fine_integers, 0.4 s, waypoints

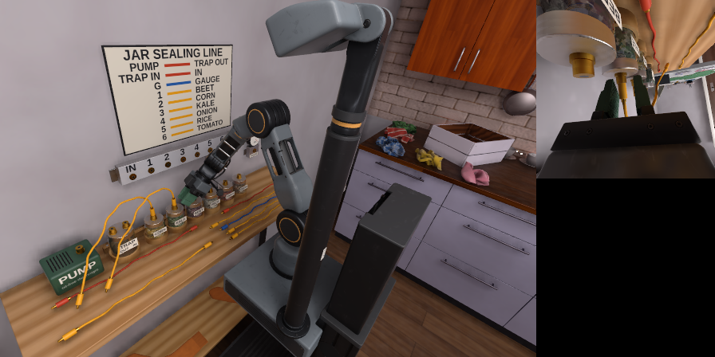R 507 98 128, 19 66 -73, -97 26 -2, 26. Base. Camera -214 551 757, 51 -68 -53, -76 -65 10
50697,9757,12763,-15093,19611,5781,2562,0,0,0

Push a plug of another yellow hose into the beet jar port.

45783,10246,11629,-18221,21945,2278,2562,14,0,-4
